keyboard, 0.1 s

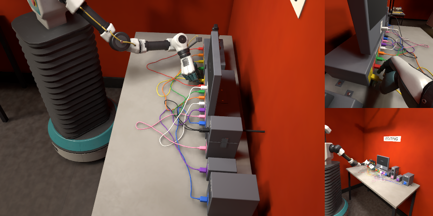R 192 1051 1181, 55 83 -9, -16 0 -99, 15, tips 15 26 124, 15 67 125, 6 43 74, -10 40 66, -22 39 59. Base. Camera 1089, 0 73 68, 100 0 0

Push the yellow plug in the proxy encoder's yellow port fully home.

> x8
